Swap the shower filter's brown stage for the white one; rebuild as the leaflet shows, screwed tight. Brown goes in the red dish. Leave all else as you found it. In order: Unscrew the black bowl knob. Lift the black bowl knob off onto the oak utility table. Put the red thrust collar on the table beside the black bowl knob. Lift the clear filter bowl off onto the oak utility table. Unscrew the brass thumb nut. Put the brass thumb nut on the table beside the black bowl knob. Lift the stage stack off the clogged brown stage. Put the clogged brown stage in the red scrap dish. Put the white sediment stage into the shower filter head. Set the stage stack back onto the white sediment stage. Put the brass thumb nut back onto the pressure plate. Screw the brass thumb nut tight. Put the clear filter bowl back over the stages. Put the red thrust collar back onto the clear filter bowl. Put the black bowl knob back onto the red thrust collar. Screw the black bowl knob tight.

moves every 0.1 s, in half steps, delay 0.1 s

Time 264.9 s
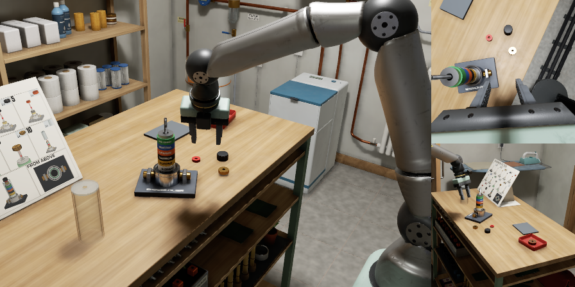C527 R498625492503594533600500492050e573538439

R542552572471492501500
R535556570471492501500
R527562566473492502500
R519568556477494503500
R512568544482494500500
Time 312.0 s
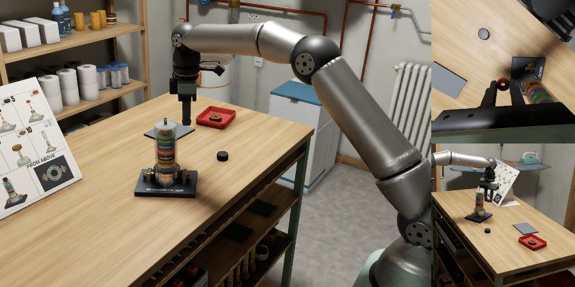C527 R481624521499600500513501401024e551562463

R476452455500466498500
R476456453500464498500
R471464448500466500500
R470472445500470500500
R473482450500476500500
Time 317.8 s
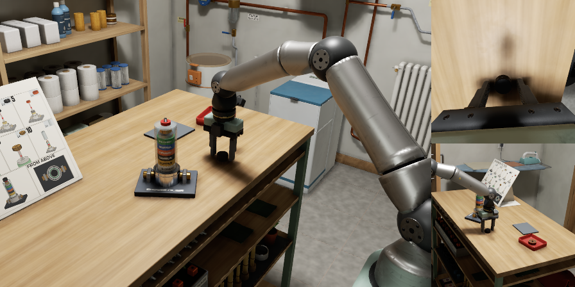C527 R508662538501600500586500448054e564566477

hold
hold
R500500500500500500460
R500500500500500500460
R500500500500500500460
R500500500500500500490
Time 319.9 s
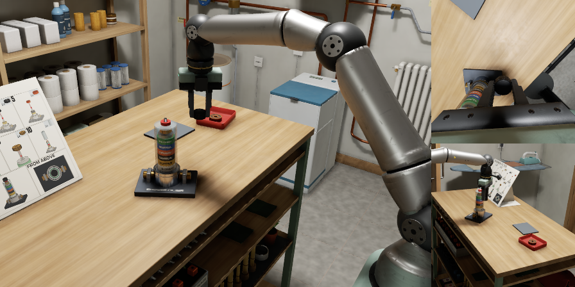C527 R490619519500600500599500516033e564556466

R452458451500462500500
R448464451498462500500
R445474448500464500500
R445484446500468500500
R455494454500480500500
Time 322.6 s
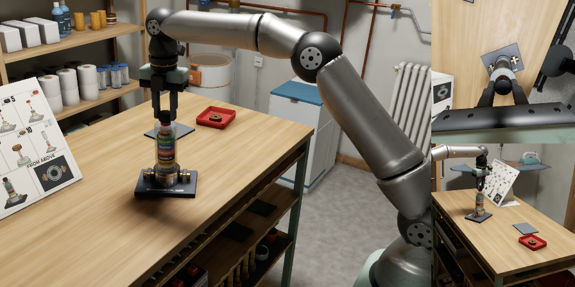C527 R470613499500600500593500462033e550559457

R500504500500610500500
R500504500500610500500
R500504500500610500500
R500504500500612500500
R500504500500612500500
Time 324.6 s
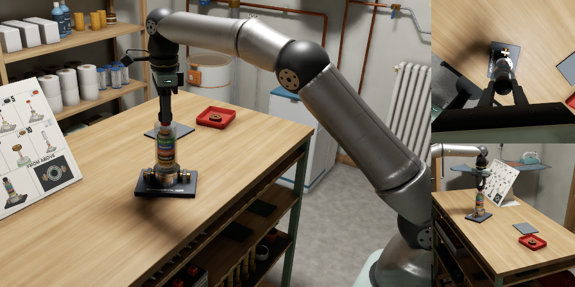C527 R470613499500600500485500599033e540560442

R498498500500536500500
R498496500
R498494500
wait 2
R498498500
R498500500500496500514
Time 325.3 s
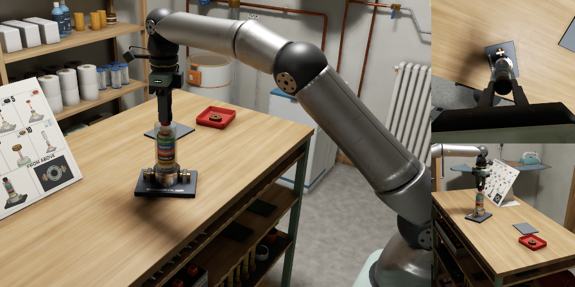C527 R470613499500600500515500599033e539560441

R498500500500476500500
R500500500500452500500
R502500500498424500500
R502500500498402500500
R500500500500394500500
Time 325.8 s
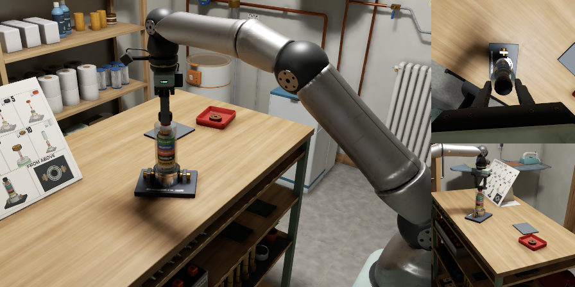C527 R470613499500600500479500598047e540560442

R500500500500392500500
R500500500500392500500
R500500502500392500500
R500498500500392500500
R500500500500390500500
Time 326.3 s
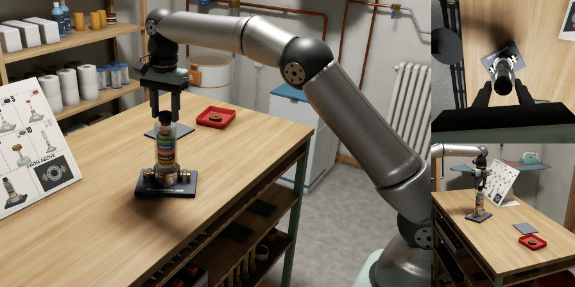C527 R470613499500600500405500532047e543559446

R500500500500390500500
R500500500500392500500
R500502500498392500500
R500500500498392500500
R500500500500392500500
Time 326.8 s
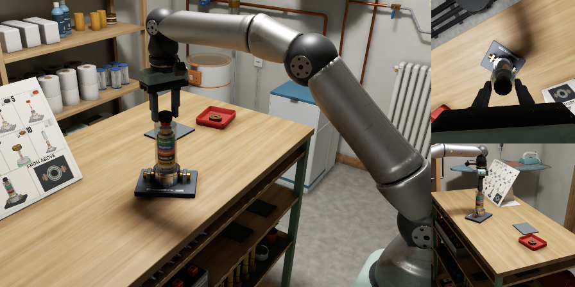C527 R470613499500600500425500434047e546559450

R500500500502392500500
R500500500500390500500
R500500500500390500500
R500500500500392500500
R500500500500392500500
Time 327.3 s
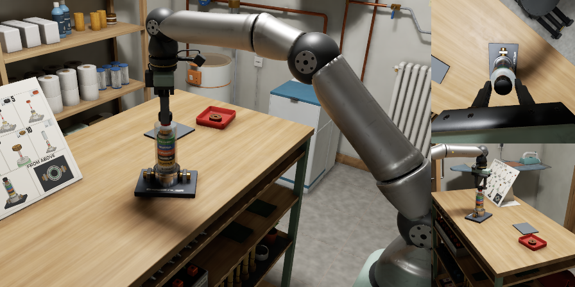C527 R470613499500600500520500402047e548559453

R500502500500392500500
R500500500500392500500
R500500500500390500500
R500500500500390500500
R500500500500392500500
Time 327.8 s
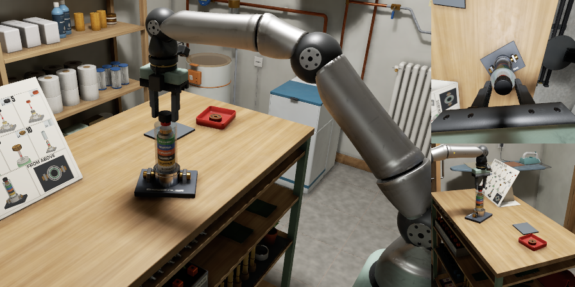C527 R470613499500600500595500469047e550560457

R500500500500396500500
R500500500500416500500
R500500500500444500460
R500500500500490500460
R500500500500536500460
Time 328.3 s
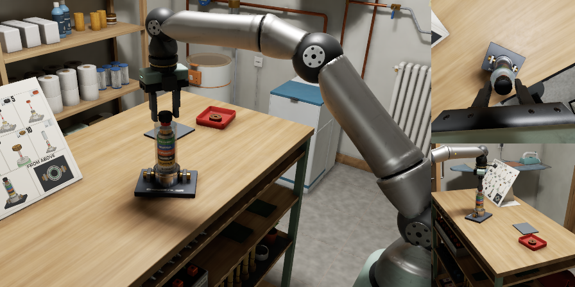C527 R470613499500600500586500550044e551561461

R500500500500576500490
R500500500500600500490
R500500500500608500490
R500500500500608500500
R500500500500608500500
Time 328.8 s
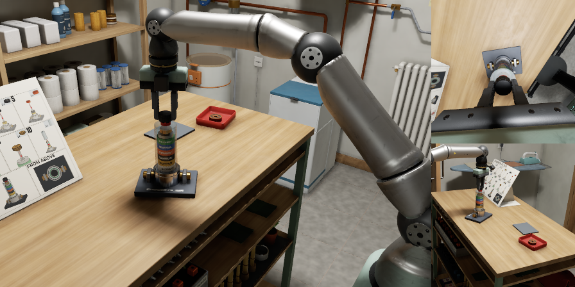C527 R470613499500600500598500482032e550560458

R500500500500610500500
R498500500500610500500
R498500500500608500500
R498500500500608500500
R500500500500608500500
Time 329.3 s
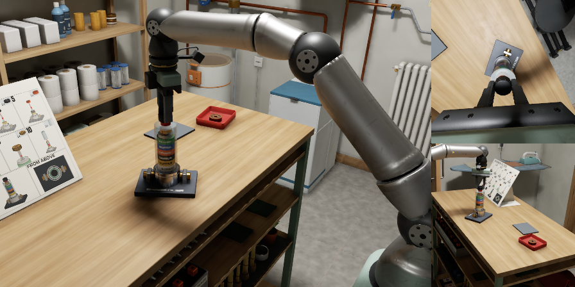C527 R470613499500600500534500406032e548559454

R500500500500608500500
R498500500500610500500
R498500500500610500500
R500500500500608500500
R500500500500608500500
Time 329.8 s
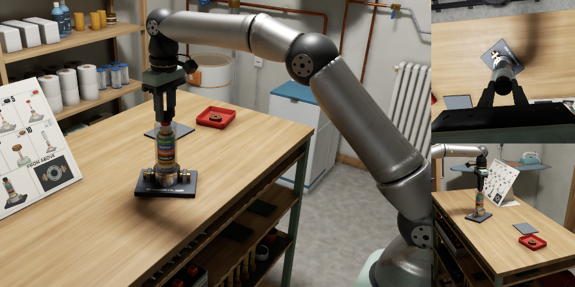C527 R470613499500600500435500424032e546558450

R500500500500610500500
R500500500500610500500
R500500500500608500500
R500500500500608500500
R500500500500608500500
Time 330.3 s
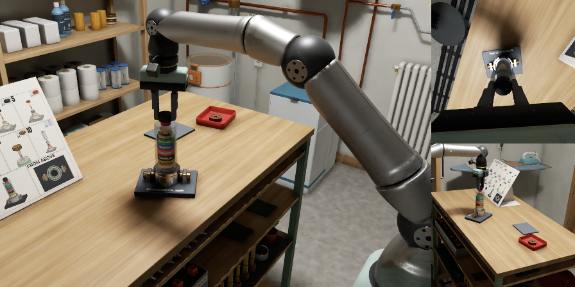C527 R470613499500600500402500518032e543559446

R500500500500608500500
R500500500500610500500
R500500500500610500500
R500500500500604500500
R500500500500586500500
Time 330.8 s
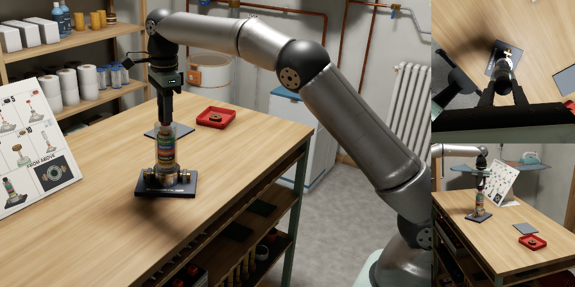C527 R470613499500600500467500594032e540560443

R500500500500562500500
R500500500500532500500
R500500500500510500500
hold
hold
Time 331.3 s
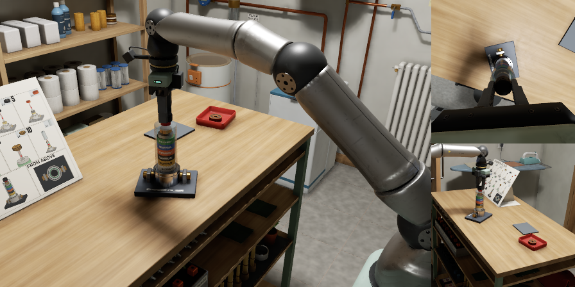C527 R470613499500600500515500599032e539561441

R500500500500476500514
R500500500500450500500
R500500500500424500500
R500500500500402500500
R500500500500392500500
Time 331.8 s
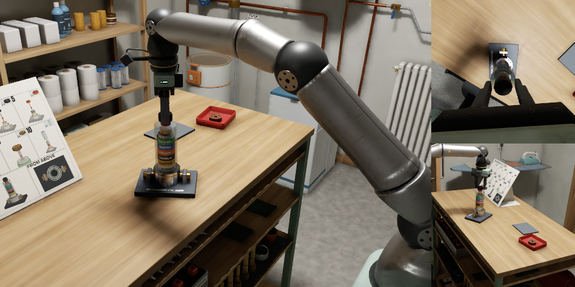C527 R470613499500600500479500598046e540560442

R500500500500392500500
R500500500500392500500
R500500500500390500500
R500500500500390500500
R500500500498392500500
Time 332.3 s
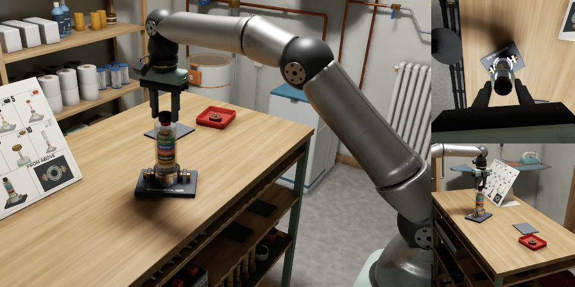C527 R470613499500600500405500531046e543559446

R500500500498392500500
R500500500500392500500
R500500500502392500500
R500500500500392500500
R500500500500390500500
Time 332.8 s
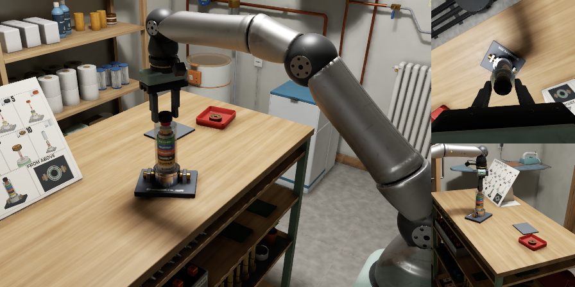C527 R470613499500600500425500434046e546558449

R500500500500390500500
R500500500500392500500
R500500500500392500500
R500500500500392500500
R500500500500392500500
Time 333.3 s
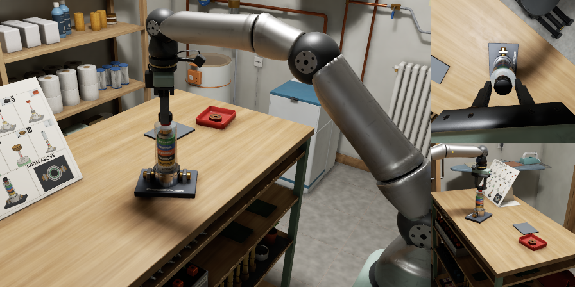C527 R470613499500600500520500402046e548559453

R500502500500390500500
R500500500500390500500
R500500500500392500500
R500500500500392500500
R500500500500392500500
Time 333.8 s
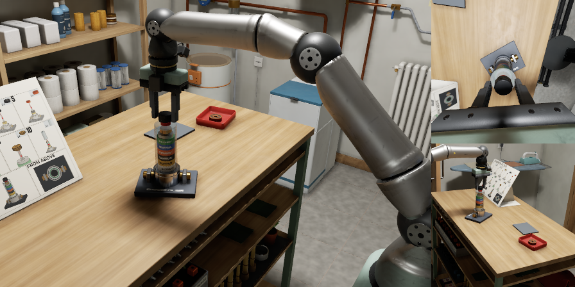C527 R470613499500600500595500469046e550560458

R500500500500394500500
R500500500500414500500
R500500500500444500460
R500500500500492502460
R500500500500536502467
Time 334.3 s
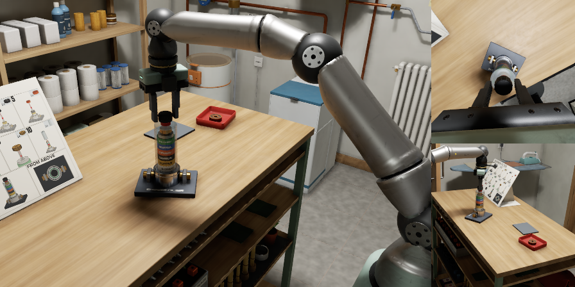C527 R470613499501600500586499550033e551561461

R500500500500574500500
R500500500500600500500
R500500500500608500500
R500500500500608500500
R500500500500610500500
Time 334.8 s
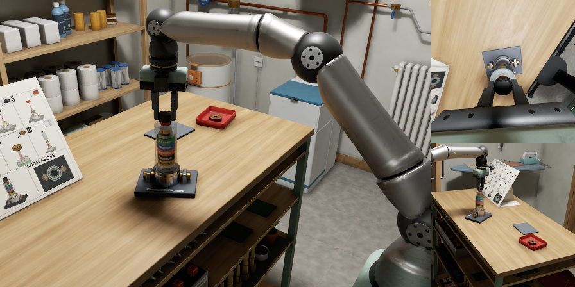C527 R470613499500600500598500482033e550560458

R500500500500610500500
R500500500500608500500
R500500500500608500500
R500500500500608500500
R500500500500610500500
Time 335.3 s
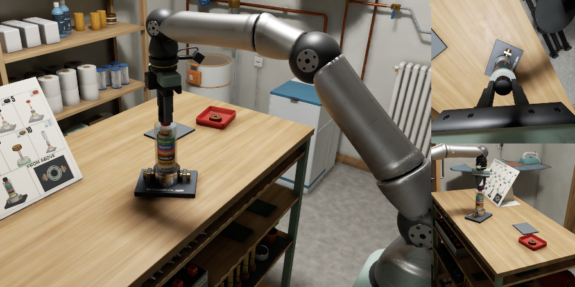C527 R470613499500600500534500406033e548559454

R500500500500610500500
R500500500500608500500
R500500500500608500500
R500500500500610500500
R500500500500610500500
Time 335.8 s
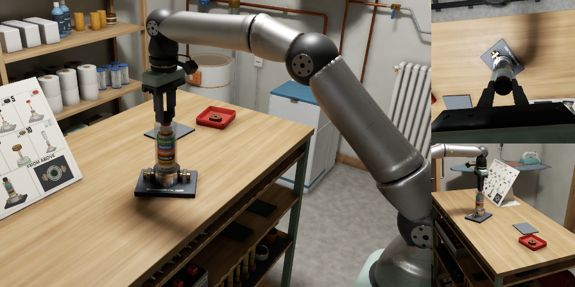C527 R470614499500600500435500424033e546558450

R500500500500608500500
R500500500500608500500
R500500500500608500500
R500500500500610500500
R500500500500610500500
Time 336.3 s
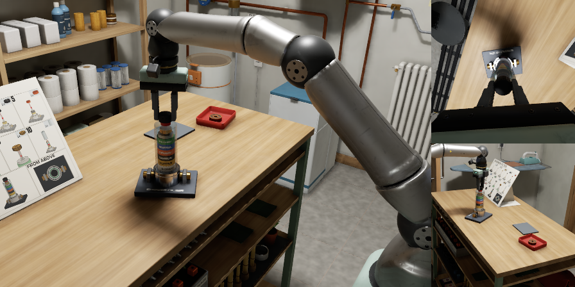C527 R470614499500600500402500518033e543559446

R500500500500608500500
R500500500500608500500
R500500500500610500500
R500500500500606500500
R500500500500586500500
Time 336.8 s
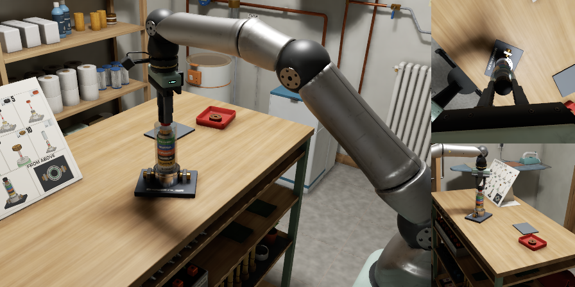C527 R470614499500600500466500594033e540560442

R500500500500562500500
R500500500500532500500
hold
hold
R500500500500478500513
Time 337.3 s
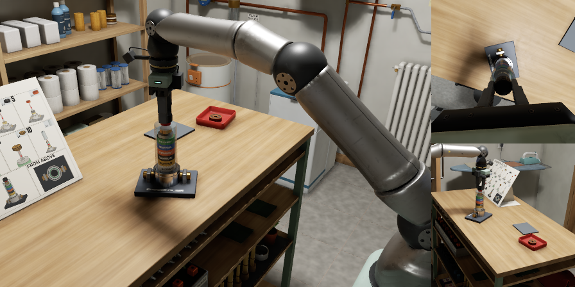C527 R470614499500600500514500599033e539560441

R500500500500450500500
R500500500500422500500
R500500500500402500500
R500500500500394500500
R500500500500390500500
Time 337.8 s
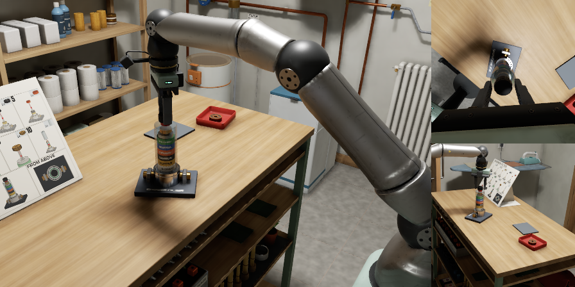C527 R470614499500600500460500592046e541560443

R500500500500390500500
R500500500500392500500
R500500500500392500500
R500500500498390500500
R500500500500392500500
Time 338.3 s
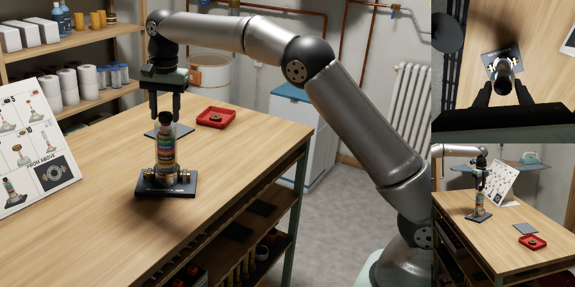C527 R470614499500600500401500511046e544559446

R500502500500392500500
R500500500500390498500
R500500500500392500500
R500500498500392500500
R502500500500392500500
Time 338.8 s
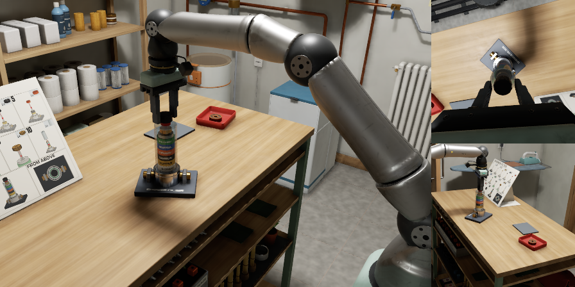C527 R470614499500600500441500419046e546559450

R500500502500390500500
R500500500500390500500
R500500498500392500500
R500500500500392500500
R500500502500392500500
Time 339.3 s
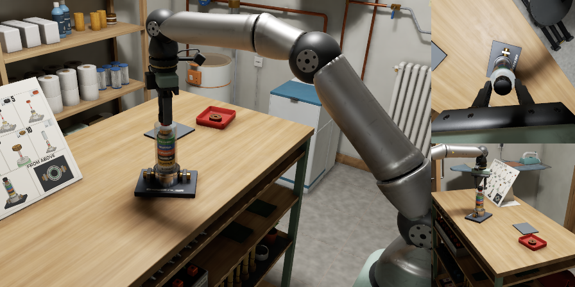C527 R470614499500600500540500408046e548559454

R498500500500392500500
R500500500500392500500
R500500500500390500500
R500500500500390500500
R500500500500396500500
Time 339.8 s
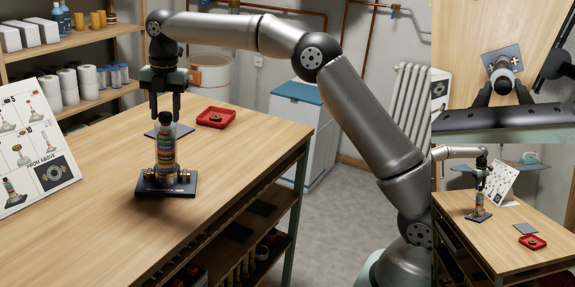C527 R470614499500600500599500489046e550560458

R500500500500416500500
R500500500500442500460
R500500500500490502460
R500500500500538500460
R500500500500576500490
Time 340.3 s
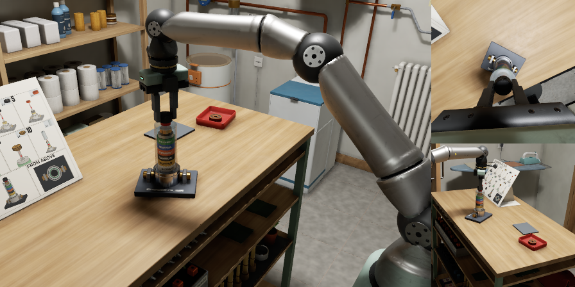C527 R470614499500600500587500549033e552561461

R500500500500600500490
R500500500500608500490
R500500500500608500500
R500500500500608500500
R500500500500610500500
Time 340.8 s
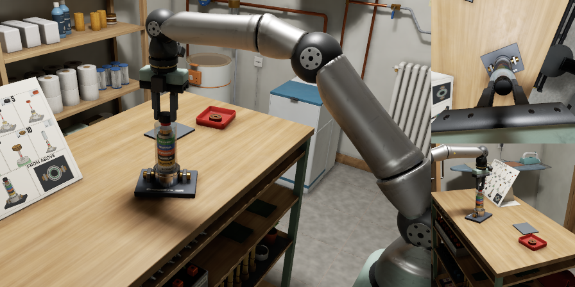C527 R470614499500600500593500462033e550560457

R500500500500610500500
R500500500500610500500
R500500500500608500500
R500500500500608500500
R500500500500610500500
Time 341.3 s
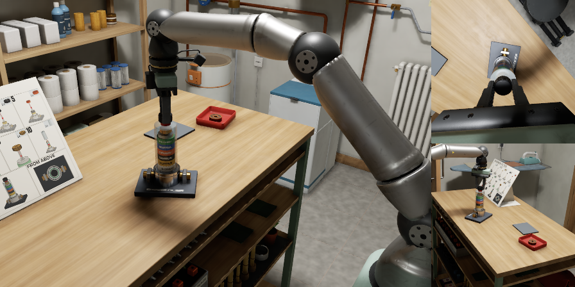C527 R470614499500600500513500401033e548559453

R500500500500610500500
R500500500500608500500
R500500500500608500500
R500500500500608500500
R500500500500610500500
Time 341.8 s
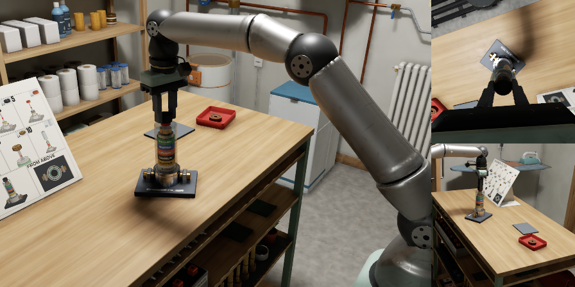C527 R470614499500600500421500439033e545558449

R500500500500610500500
R500500500500608500500
R500500500500608500500
R500500500500610500500
R500500500500608500500
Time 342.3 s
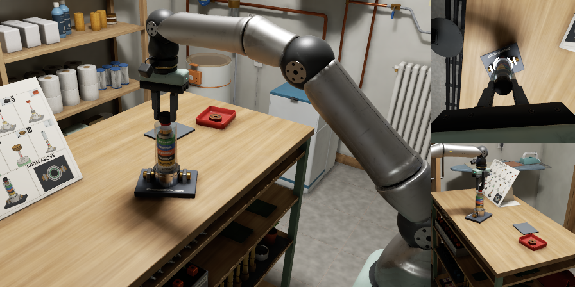C527 R470614499500600500408500538033e543559445

R500500500500608500500
R500500500500610500500
R500500500500606500500
R500500500500586500500
R500500500500560500500
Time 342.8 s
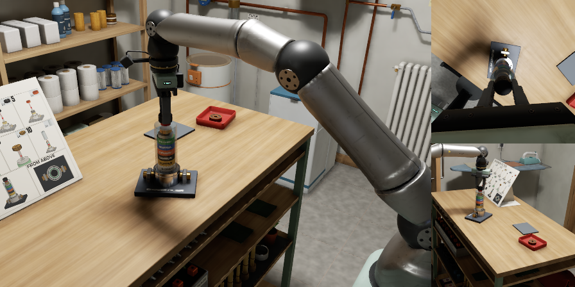C527 R470614499500600500486500599033e540560442

R500500500500532500500
hold
hold
R500500500500478500513
R500500500500450500500
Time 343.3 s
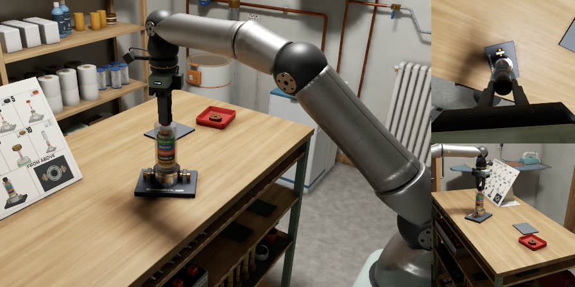C527 R470614499500600500515500599033e539560441

R500500500500422500500
R500500500500402500500
R500500500498392500500
R500500500500392500500
R500500500500392500500
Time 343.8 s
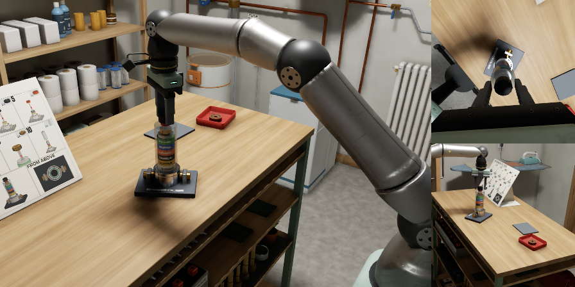C527 R470614499500600500442500581046e541560444

R500498500500390500500
R500500502500390500500
R500500500500392500500
R500502498500392500500
R500502500500392500500
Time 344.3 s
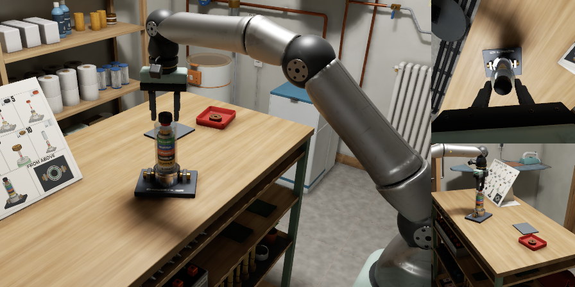C527 R470614499500600500400500490046e544559447

R500500500500392500500
R500500500500390500500
R500500500500390498500
R500500500500392498500
R500500500500392500500
